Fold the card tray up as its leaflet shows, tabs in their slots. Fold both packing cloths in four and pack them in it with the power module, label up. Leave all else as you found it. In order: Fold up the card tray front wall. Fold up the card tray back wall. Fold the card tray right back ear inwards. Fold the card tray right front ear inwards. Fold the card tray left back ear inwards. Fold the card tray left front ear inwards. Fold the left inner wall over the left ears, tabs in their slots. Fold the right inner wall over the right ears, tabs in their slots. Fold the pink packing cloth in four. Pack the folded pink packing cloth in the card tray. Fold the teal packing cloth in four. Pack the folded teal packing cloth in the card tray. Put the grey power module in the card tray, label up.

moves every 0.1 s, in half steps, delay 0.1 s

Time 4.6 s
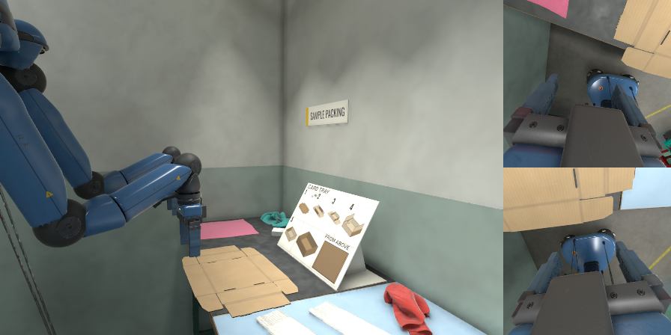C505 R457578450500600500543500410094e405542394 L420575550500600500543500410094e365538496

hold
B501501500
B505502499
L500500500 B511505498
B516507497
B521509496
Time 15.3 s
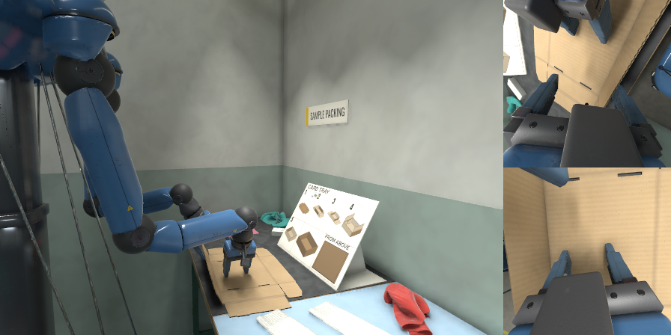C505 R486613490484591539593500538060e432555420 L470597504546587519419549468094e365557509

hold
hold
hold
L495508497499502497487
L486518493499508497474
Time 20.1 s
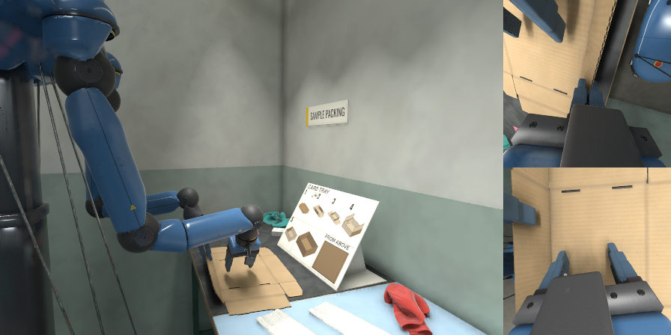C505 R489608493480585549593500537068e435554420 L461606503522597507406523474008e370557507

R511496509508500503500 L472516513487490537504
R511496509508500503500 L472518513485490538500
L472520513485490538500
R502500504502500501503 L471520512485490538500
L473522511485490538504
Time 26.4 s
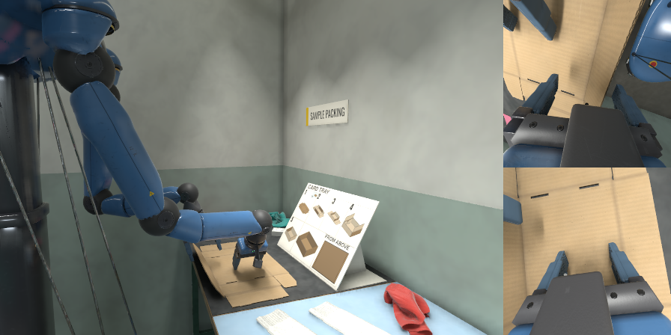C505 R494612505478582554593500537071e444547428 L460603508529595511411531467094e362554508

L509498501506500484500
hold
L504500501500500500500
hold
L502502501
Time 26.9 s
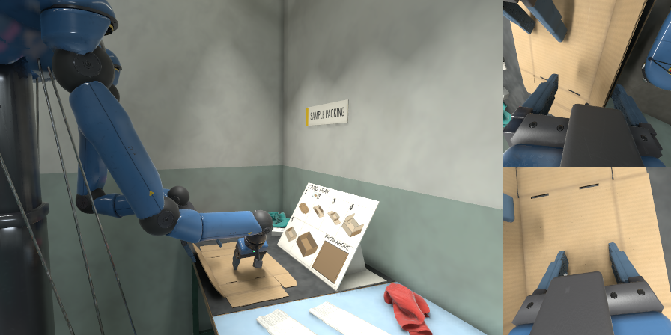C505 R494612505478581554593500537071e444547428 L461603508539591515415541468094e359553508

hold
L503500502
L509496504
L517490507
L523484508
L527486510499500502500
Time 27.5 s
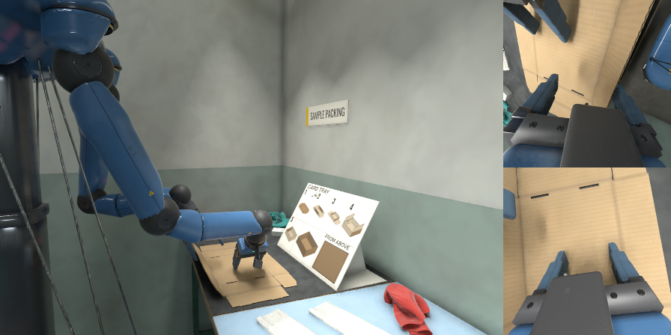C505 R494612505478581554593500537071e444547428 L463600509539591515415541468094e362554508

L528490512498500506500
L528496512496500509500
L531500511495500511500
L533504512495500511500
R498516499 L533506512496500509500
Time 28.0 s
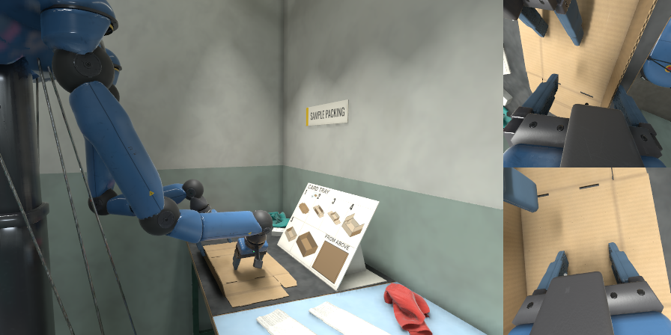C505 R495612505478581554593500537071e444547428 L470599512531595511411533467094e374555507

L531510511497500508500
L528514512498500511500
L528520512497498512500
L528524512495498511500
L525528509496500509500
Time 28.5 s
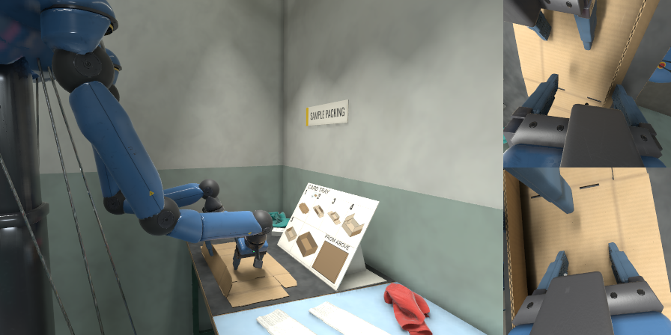C505 R495612505479581554593500537071e444547428 L477602514521597508409523466094e384554507

L521530509497500508500
L517530507498500506500
L514530507
L513530506
L511528505
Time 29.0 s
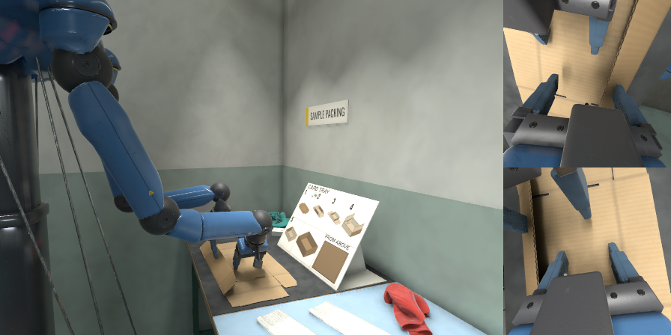C505 R495612505479582554593500537070e445547428 L480606516513599505407514466094e393552508

hold
hold
hold
hold
hold
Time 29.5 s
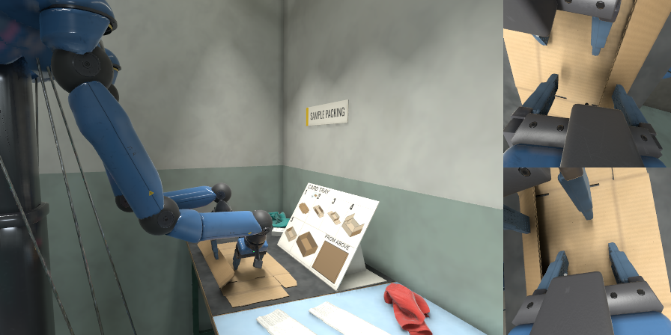C505 R495612505479582554593500537070e445547428 L480607516513599505407513466094e394552508

hold
hold
hold
hold
hold
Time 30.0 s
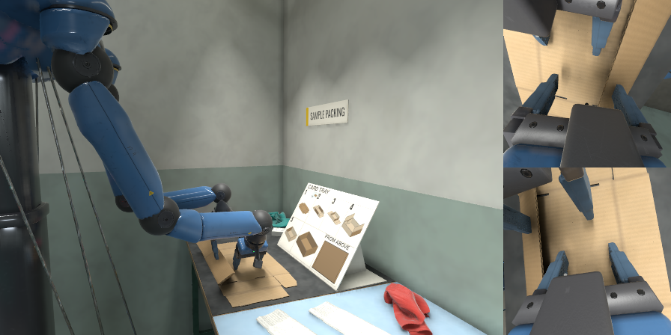C505 R495612505479582554593500537070e445547428 L481607516513599505407514466094e394552508

hold
hold
hold
hold
hold
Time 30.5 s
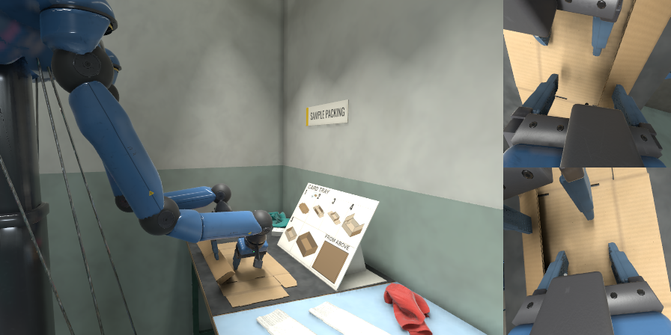C505 R495612505479582554593500537070e445547428 L481607516513599505407514466094e394552508

hold
hold
hold
hold
hold
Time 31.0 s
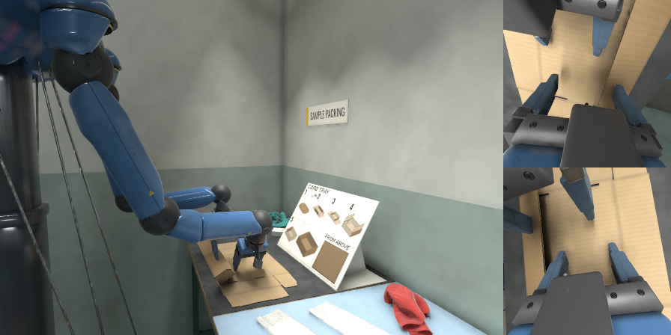C505 R495612505479582554593500537070e444547428 L481608516514599505407515466094e394552508

L503516502
hold
hold
hold
hold
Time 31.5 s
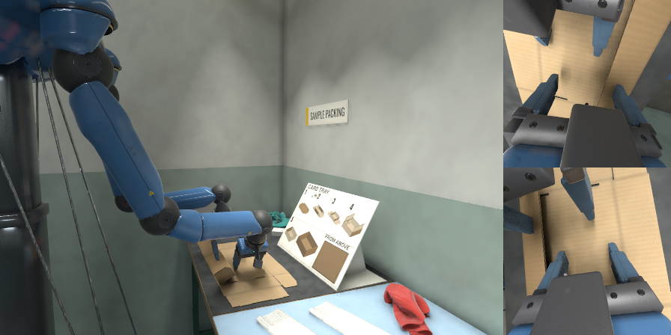C505 R495612505479582554593500537070e444547428 L481608516514599505407515466094e394552508

hold
hold
hold
hold
hold
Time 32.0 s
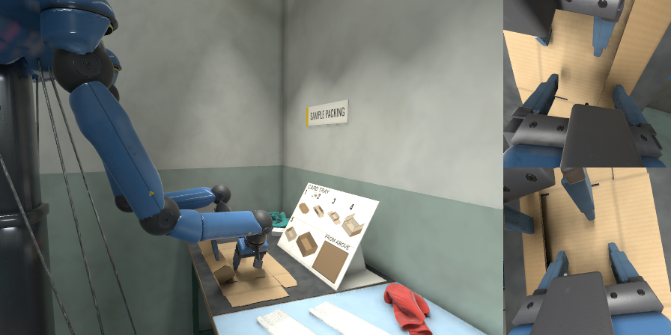C505 R495612505479582554593500537070e444547428 L481608516514599505407515466094e394552508

hold
hold
hold
L502512501
L496500499
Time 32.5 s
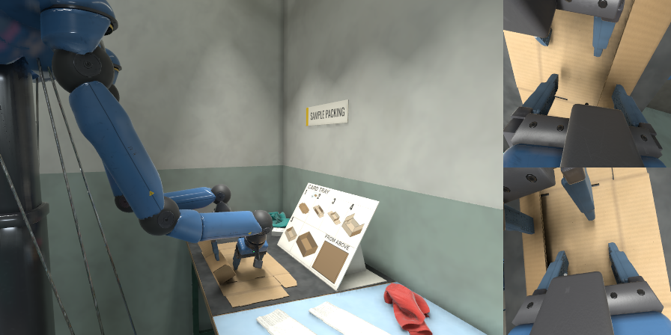C505 R495612505479582554593500537070e444547428 L481608516514599505407515466094e393552508

L489488498
L486484496
L483482493
L477482492
L477480492
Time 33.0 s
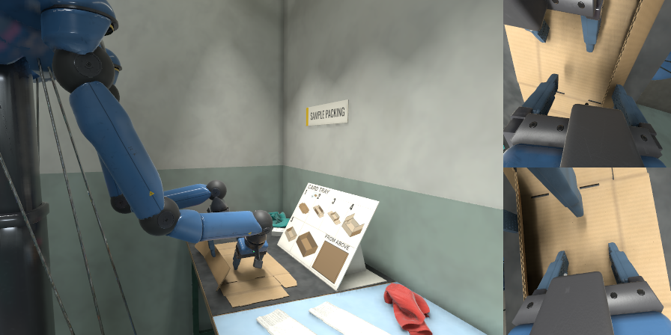C505 R495612505478581554593500537070e444547428 L477603514515599506407516466094e390553508

L488464497
L509452504499500502500
L545476515496500509500
L577510525494500516500
L589524528492500519500
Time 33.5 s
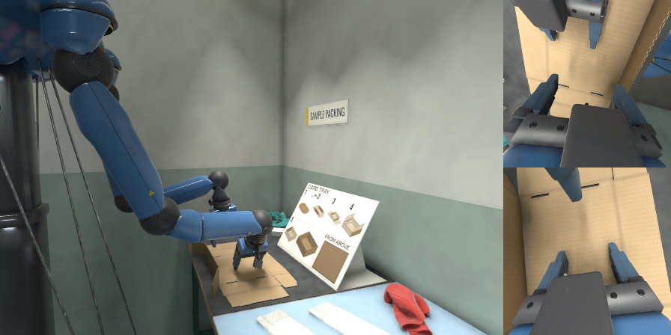C505 R495612505479582554593500537071e444547428 L483597516510599504407510466094e399551509

L589526528492500519500
L583522526494500516500
L575520524496500514500
L555516518496500509500
L526508508
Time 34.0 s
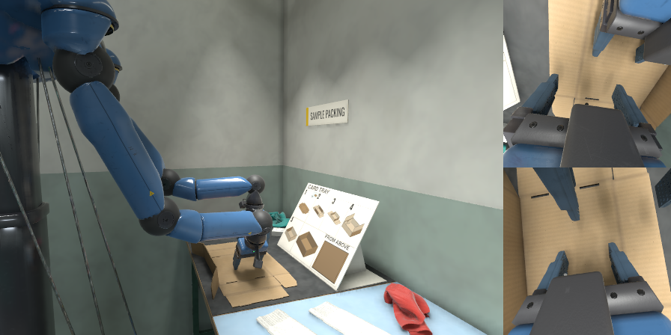C505 R495612505478581554593500537071e444547428 L503602522495600498406495465094e425539513

L505504503499500502500
hold
hold
R498504499 L508514503
R495494497 L514524507
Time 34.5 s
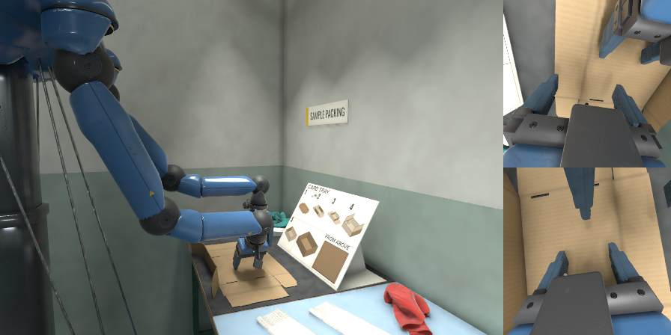C505 R495612505479582554593500537071e444547428 L505603523494600498406494466094e430535514

R475492491 L516526508
R455494485 L514524507
R442498478 L511524505
R447498479 L511522505
R469504489 L508518503
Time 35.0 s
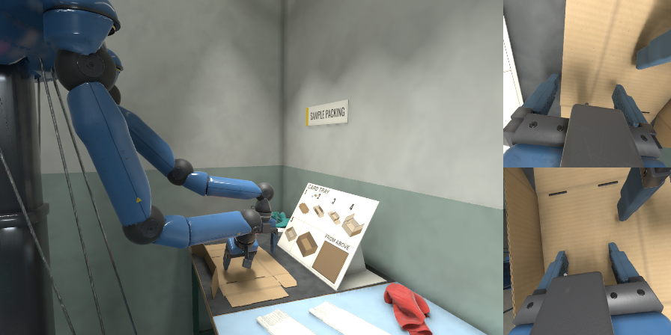C505 R483611501479582553593500537071e433552421 L509610525494600498406493466094e437528516

R492510497 L504514501
R502512501 L502514501
R502510501 L500512500
R500514500 L500510500
R500518500 L500510500
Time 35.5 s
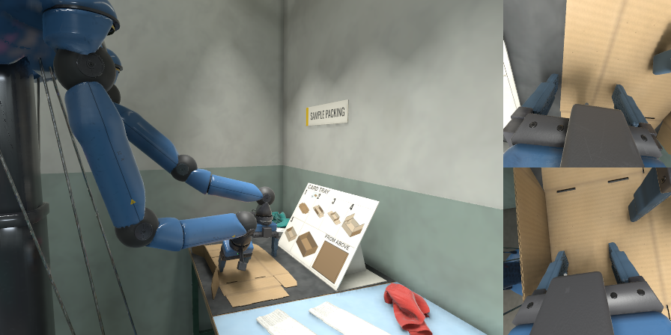C505 R482612500478582554593500537071e433552421 L510614525494600498406494466094e440526516

L502508501
hold
hold
L500506500
L497506501
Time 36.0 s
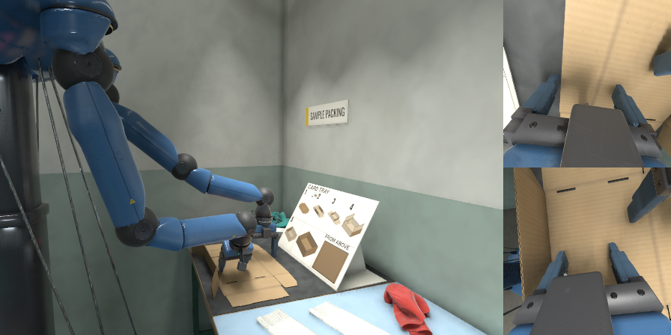C505 R482612500478581554593500537071e433552421 L509614525495600498406494465094e440526516

L494506498
L492504497
L491504496
L492504497
L494502498
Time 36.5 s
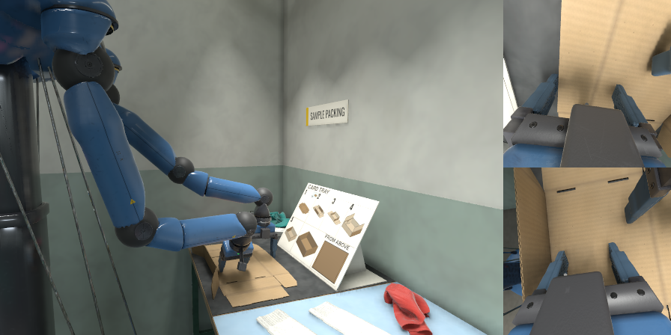C505 R482612500478581554593500537071e433552421 L508614525495600498406495466094e437529516

R500518500 L494498498
L494494498
L494494498
L494492498
L494490498498500506500
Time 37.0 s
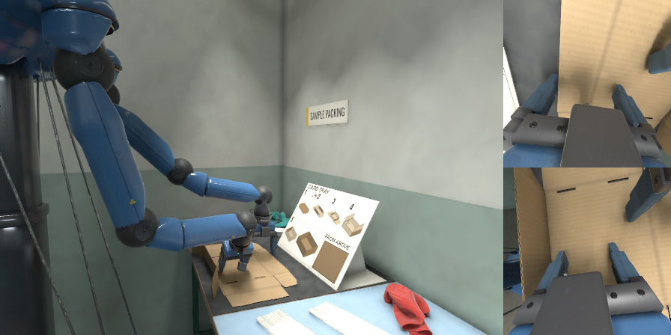C505 R482612500478581554593500537071e433552421 L508612525495600498406495466094e436530516

L492486497496500509500
L492484497495500511500
L491484496497500512500
L497482501496500509500
L497484501496500509500
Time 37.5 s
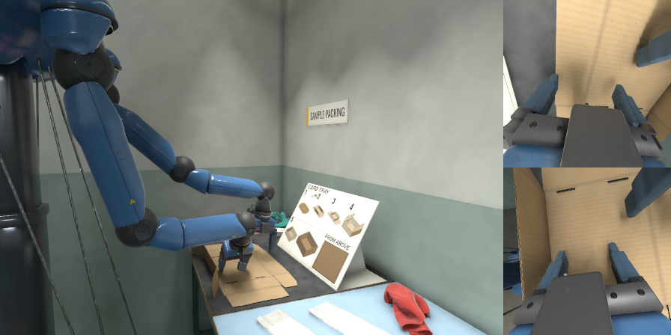C505 R482612500478581554593500537071e433552421 L506607524487599495407486466094e439527516

L497486501496498509500
L500492500
hold
hold
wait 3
L505504503
